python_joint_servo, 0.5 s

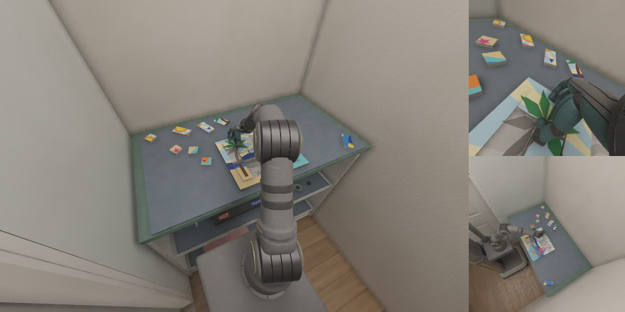R joints 20 30 -6 91 45 49 -45, 539 -101 29, -16 37 -92, 99 4 -16, 29, tips 11 11 91, 13 67 92, 5 38 54. Torso joints 473. Base. Camera 12 126 584, 61 -28 -74, -41 -91 0
arm.servo_j([0.349, 0.530, -0.106, 1.582, 0.777, 0.858, -0.786])
arm.gripper.move(0.029)
arm.move_thumb(0.011, 0.011, 0.091)
arm.move_index(0.013, 0.067, 0.092)
arm.move_middle(0.005, 0.038, 0.054)
torso.move(0.473)
base.move(0.000, 0.000, 0.000)

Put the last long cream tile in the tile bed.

arm.servo_j([0.336, 0.503, -0.117, 1.570, 0.759, 0.874, -0.742])
arm.gripper.move(0.030)
arm.move_thumb(0.013, 0.010, 0.091)
arm.move_index(0.012, 0.069, 0.092)
arm.move_middle(0.005, 0.036, 0.061)
